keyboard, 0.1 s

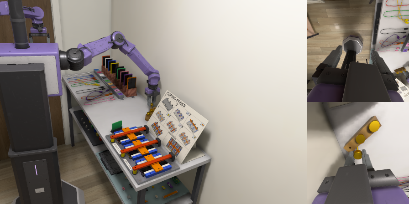R 60 853 1537, 0 100 0, -86 0 -52, 26. L -718 549 1672, 0 100 0, 95 0 32, 94. Base. Camera 923, 4 48 88, 100 -9 0

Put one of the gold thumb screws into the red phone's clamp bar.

R> a2 r10 s4 q1 x26
